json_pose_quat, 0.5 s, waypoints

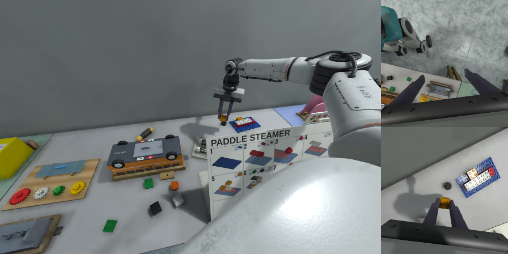R 504 -495 89, 0 0 -100, -83 -56 0, 30. L 254 432 304, 0 0 -100, 0 100 0, 128. Base. Head -33 43. Camera 139 -45 531, 61 -40 -68, -55 -84 0
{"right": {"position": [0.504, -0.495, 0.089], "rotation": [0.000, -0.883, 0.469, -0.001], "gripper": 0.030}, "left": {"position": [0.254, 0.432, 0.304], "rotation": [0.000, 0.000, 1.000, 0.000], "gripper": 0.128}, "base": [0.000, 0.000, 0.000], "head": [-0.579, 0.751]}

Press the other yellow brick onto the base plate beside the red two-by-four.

{"right": {"position": [0.431, -0.608, 0.074], "rotation": [-0.002, -0.982, 0.190, 0.000], "gripper": 0.000}, "head": [-0.577, 0.751]}
